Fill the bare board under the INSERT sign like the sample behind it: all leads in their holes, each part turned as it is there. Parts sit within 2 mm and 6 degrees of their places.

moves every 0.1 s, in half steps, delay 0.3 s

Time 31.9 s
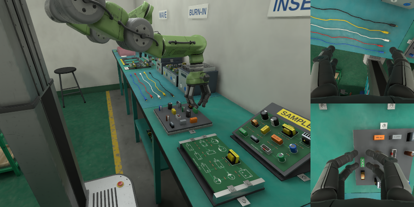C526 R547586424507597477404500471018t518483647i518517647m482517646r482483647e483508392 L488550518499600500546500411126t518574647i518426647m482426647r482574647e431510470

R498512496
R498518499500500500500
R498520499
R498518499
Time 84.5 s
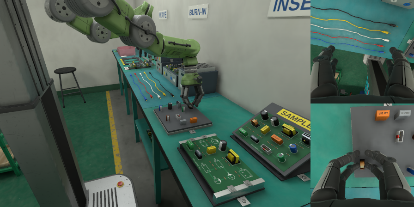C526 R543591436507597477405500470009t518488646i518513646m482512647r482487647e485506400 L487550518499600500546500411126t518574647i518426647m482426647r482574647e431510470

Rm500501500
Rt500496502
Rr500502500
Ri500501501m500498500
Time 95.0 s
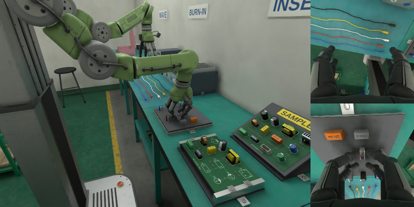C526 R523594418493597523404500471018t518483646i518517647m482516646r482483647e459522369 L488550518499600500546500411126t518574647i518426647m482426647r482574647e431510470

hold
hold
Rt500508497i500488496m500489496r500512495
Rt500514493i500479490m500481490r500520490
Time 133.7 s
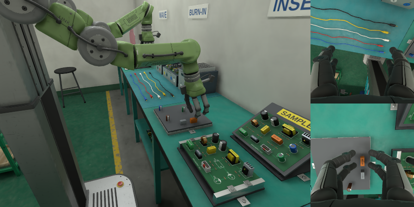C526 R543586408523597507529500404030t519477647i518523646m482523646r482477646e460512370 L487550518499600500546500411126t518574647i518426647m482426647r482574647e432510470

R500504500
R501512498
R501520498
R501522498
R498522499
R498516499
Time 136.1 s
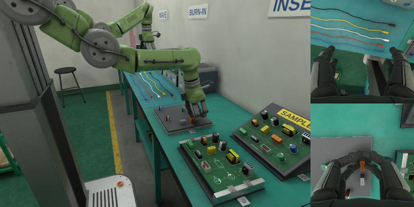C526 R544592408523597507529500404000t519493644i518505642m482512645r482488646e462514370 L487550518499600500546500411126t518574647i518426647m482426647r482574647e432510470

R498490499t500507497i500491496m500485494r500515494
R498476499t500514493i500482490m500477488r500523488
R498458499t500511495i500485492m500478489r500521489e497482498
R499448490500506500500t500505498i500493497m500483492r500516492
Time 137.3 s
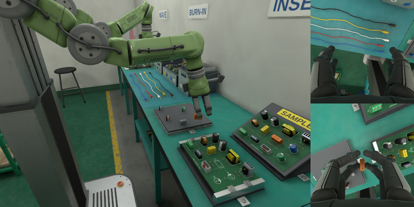C526 R545579386524597496480501402001t519491644i518507643m482512646r482488646e456511365 L487550518500600500546500411126t518574647i518426647m482426647r482574647e432510470

R504496388498576499500t500499500i500499500m500490496r500510496
R506496389497574501500t500494502i500507503m500498499r500503499
R505498391497572501500r500503499
R505506407497562501500t500499501i500502501m500493498r500506498
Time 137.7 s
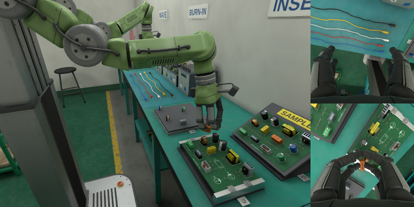C526 R546578362518597484431501428000t519493643i518505643m482512646r482488646e458511363 L488550518500600500546500411126t518574647i518426647m482426647r482574647e432510470

R502518431500546500500t500508497i500490495m500484493r500516493
R501530459500528500500t500516493i500479489m500474487r500525487
R499538483498512499500t500514493i500481489m500474486r500526486
R498534496t500505497i500492496m500483492r500517492
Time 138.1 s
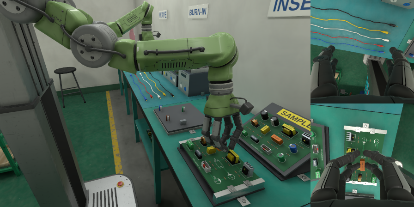C526 R547580342508597478406500465000t519491644i518507644m482512646r482488646e465511360 L488550518500600500546500411126t518574647i518426647m482426647r482574647e432510470

R498520499t500498500i500502501m500493497r500507497
R500508500t500494502i500507503m500498499r500503499
R497502501500500500500i500507503r500503499
Rt500499500i500501500m500493497r500507497
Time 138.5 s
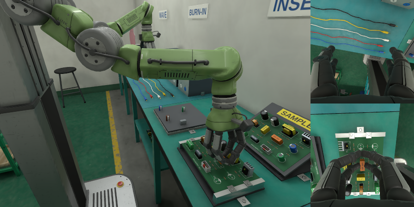C526 R547587340507597477404500470000t519492644i518505642m482512646r482488646e467513360 L488550518499600500546500411126t518574647i518426647m482426647r482574647e431510470

Rt500509497i500489495m500483493r500516493
Rt500516492i500479488m500474486r500526486
Rt500515492i500480488m500472485r500528485
Rt500507497i500490495m500481491r500520491
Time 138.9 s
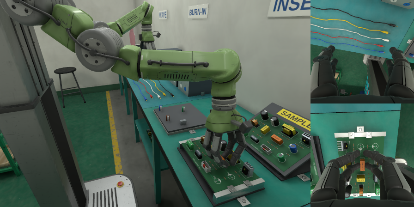C526 R547587340507597477404500470000t519491644i518507643m482512646r482488645e467513360 L488550518499600500546500411126t518574647i518426647m482426647r482574647e431510470

Rt500499500i500500501m500490496r500510496
Rt500494502i500508503m500498499r500502499
hold
Rt500499501i500502501m500493498r500507498
Rt500509497i500488495m500482493r500517493
Rt500517491i500476487m500472485r500528485
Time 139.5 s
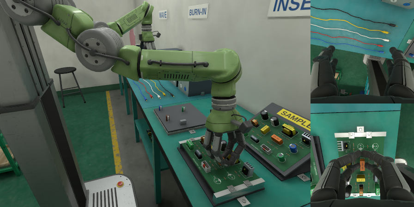C526 R547587340507597477404500470000t519491644i518506643m482512646r482488646e467513360 L488550518499600500546500411126t518574647i518426647m482426647r482574647e432510470

Rt500516491i500478487m500471483r500529483
Rt500507496i500489494m500479490r500521490
Rt500500499i500499500m500489496r500511496
Rt500493502i500508503m500498499r500502499
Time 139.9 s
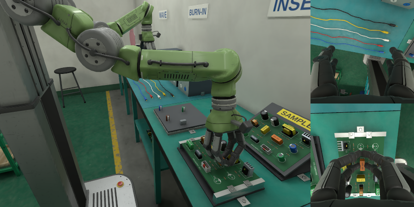C526 R547587340507597477404500470000t519494643i518504642m482511645r482489645e467513360 L488550518499600500546500411126t518574647i518426647m482426647r482574647e431510470

hold
Rt500497502i500506502m500497499r500503499
R500500500t500507497i500491496m500485494r500515494
R499502502500502500500t500517492i500477488m500473486r500527486
R499502502t500520489i500472483m500467480r500533480
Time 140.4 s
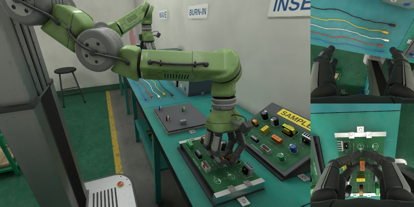C526 R547587340507597477404500470007t519488645i518510644m482513646r482487646e467513360 L488550518499600500546500411126t518574647i518426647m482426647r482574647e432510470

R498504499t500513493i500482489m500472484r500528484
R498506499t500505497i500492496m500481491r500519491
R498506499t500498500i500501500m500490496r500510496
R497506501t500493502i500509503m500498499r500502499
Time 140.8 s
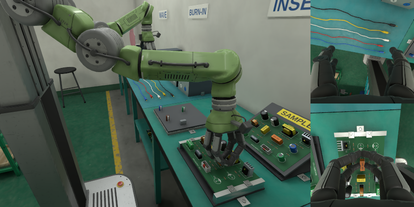C526 R547588340507597477404500471000t519494643i518504642m482511645r482489645e467513360 L488550518499600500546500411126t518574647i518426647m482426647r482574647e431510470

R497508501i500508503
R498506499t500500501i500501501m500492497r500508497
Rt500512495i500484492m500479490r500521490
Rt500521489i500472483m500467481r500532481
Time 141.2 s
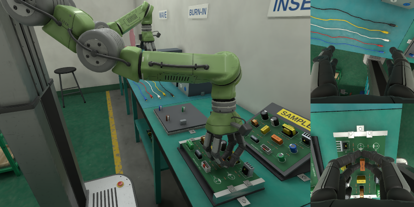C526 R547589340507597477404500471004t519489644i518509643m482513646r482487646e467514360 L487550518499600500546500411126t518574647i518426647m482426647r482574647e431510470

Rt500518490i500475485m500466480r500533480
Rt500510494i500485492m500474486r500526486
Rt500503499i500495498m500483493r500517493
Rt500497501i500504502m500493498r500507498
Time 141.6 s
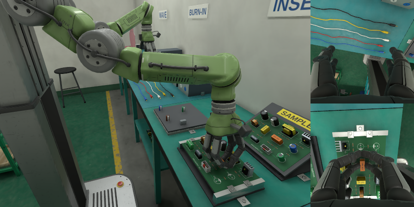C526 R547590340507597477404500471000t519493642i518504641m482511645r482489645e467514360 L487550518499600500546500411126t518574647i518426647m482426647r482574647e432510470

Rt500493503i500509504m500498500r500502500
Rt500494502m500497499
Rm500497499r500502499
Rt500497501i500505501m500500499r500499500
Rt500496501i500506501m500503500r500496500
Rt500495501i500506501m500504501r500496501
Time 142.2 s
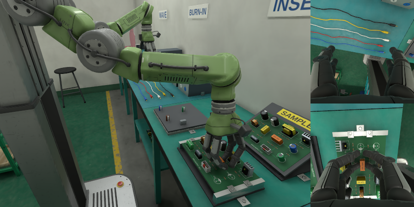C526 R547590340507597477404500471009t519487645i518512645m482513646r482487646e467514360 L487550518499600500546500411126t518574647i518426647m482426647r482574647e432510470

Rt500497501m500504501r500496501
Rr500495501
Ri500500501r500495501
Rt500501500r500495501
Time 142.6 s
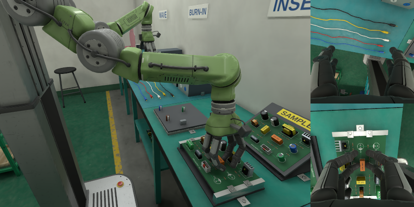C526 R547590340507597477404500471019t519483646i518517646m482515646r482486646e467514360 L488550518499600500546500411126t518574647i518426647m482426647r482574647e432510470

Ri500499500r500494501
R500496500
R500492500r500494502
R500480500r500494502
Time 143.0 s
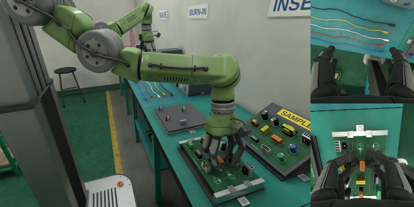C526 R547590340507597477404500471021t519482647i518518647m482518647r482485646e467514360 L487550518500600500546500411126t518574647i518426647m482426647r482574647e432510470

R499466502r500496501
R494460510502500501500r500501500
R486466524503498502500r500503499
R476478548506496501500r500504499
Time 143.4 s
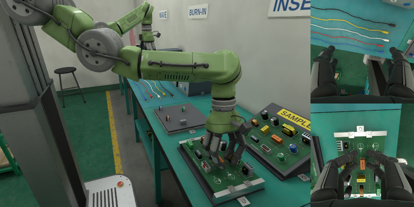C526 R547586341507597477404500471020t519482647i518518647m482518647r482479648e466513360 L488550518499600500546500411126t518574647i518426647m482426647r482574647e432510470

R465490574510494503500
R456498593513492506500e469494512
R455502599516492505500
R452502602516492505500
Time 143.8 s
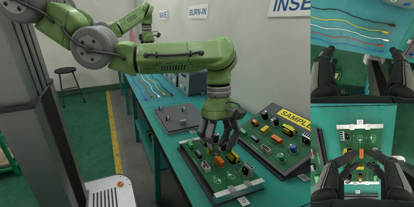C526 R542581351506598481405500468020t519482647i518518647m482518647r482482647e461512362 L487550518499600500546500411126t518574647i518426647m482426647r482574647e431510470

R452502602515492507500
R453502600515492507500
R453502600515492507500
R453502600515492507500
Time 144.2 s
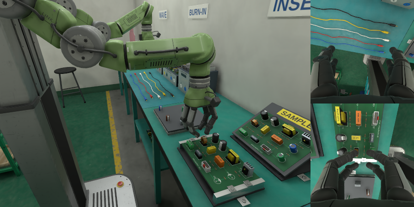C526 R532581373503600492407500463020t519482647i518518647m482518647r482482647e455512364 L487550518499600500546500411126t518574647i518426647m482426647r482574647e432510470

R452502602516492508500
R452502602516492508500
R454502603516492508500
R454502603515492507500
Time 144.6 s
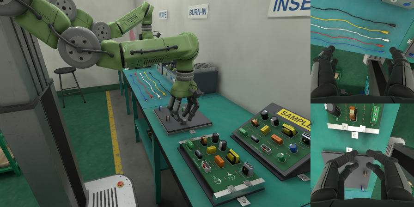C526 R523582392500600500409500458020t519482647i518518647m482518647r482482647e452512364 L488550518499600500546500411126t518574647i518426647m482426647r482574647e432510470

R452502602515492507500
R456502600516492508500
R456504597516494508500
R460508586512494507500
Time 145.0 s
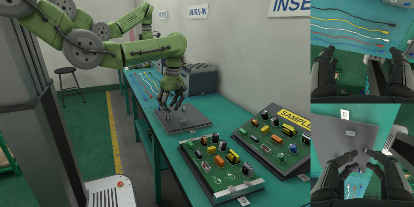C526 R512582418494599511413500451020t519482647i518518647m482518647r482482647e452514367 L488550518499600500546500411126t518574647i518426647m482426647r482574647e432510470

R470512566510494506500
R481512542
R491510518504500500500
R498506503
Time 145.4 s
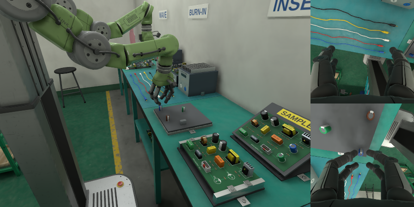C526 R503584436488598519415499447020t519482647i518518647m482518647r482482647e455515372 L487550518499600500546500411126t518574647i518426647m482426647r482574647e432510470

hold
hold
hold
R498500499t500499500i500501500m500501500r500499500
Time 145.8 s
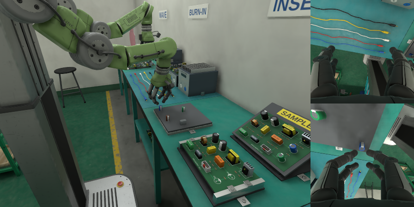C526 R502586439487597520415500447020t519482647i518518647m482518647r482482647e455516372 L487550518499600500546500411126t518574647i518426647m482426647r482574647e432510470

R498504499
R498512499m500501500
R499518497
R499522497
R499522497
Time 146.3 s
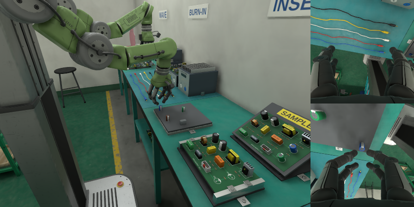C526 R502586439487597520415500447021t519481647i518518647m482518647r482482647e455516372 L487550518499600500546500411126t518574647i518426647m482426647r482574647e432510470

R498516499
R498508499
hold
hold
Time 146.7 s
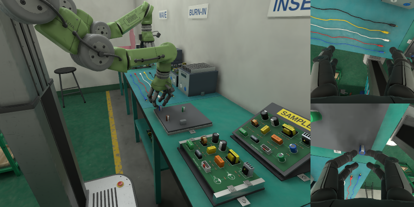C526 R502591439487597520415500447022t519481647i518519647m482519647r482481647e456517373 L487550518499600500546500411126t518574647i518426647m482426647r482574647e432510470

Rt500503500i500497500m500497500r500503500
Rt500503499i500496499m500496499r500505499
Rt500511496i500484494m500484494r500517494
Rt500502500i500499500m500498500r500502500
Rt500508497i500488496m500489496r500510496
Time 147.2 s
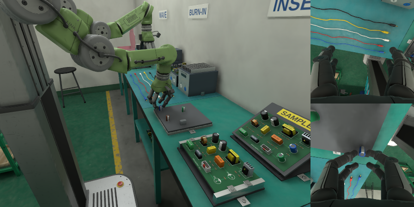C526 R502592439488597520415500447019t519483647i518517647m482517647r482483647e456517373 L487550518500600500546500411126t518574647i518426647m482426647r482574647e432510470

Rt500517493i500477489m500482491r500517491
Rt500518491i500474486m500479488r500521488
Rt500517493i500477489m500484492r500516492
Rt500514494i500480491m500488494r500513494
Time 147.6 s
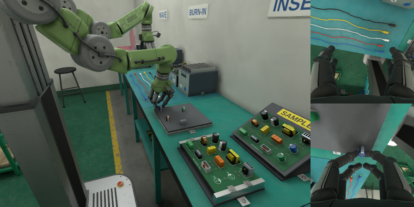C526 R502592439488597520415500447011t519486646i518513646m482507643r482493643e456517373 L487550518499600500546500411126t518574647i518426647m482426647r482574647e432510470

Rt500513495i500482493m500490496r500511496
Rt500511495i500484493m500492496r500509496
Rt500509497i500486495m500494498r500506498
R498494499t500508497i500489495m500496498r500504498
R498484499t500507497i500490496m500497499r500503499e502490501
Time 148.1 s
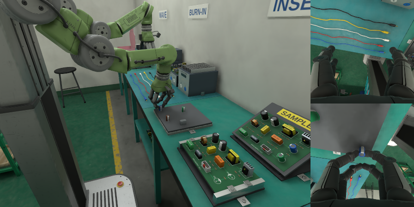C526 R502592439488597520415500447011t519487646i518513646m482506643r482495643e456517373 L487550518499600500546500411126t518574647i518426647m482426647r482574647e432510470

R499468497t500506498i500492497m500499500r500501500
R500452496t500505498i500493498m500500501r500499500
R503450488500508500500t500504498i500494498m500501500
R508456475500520500500i500495498m500501500r500499500
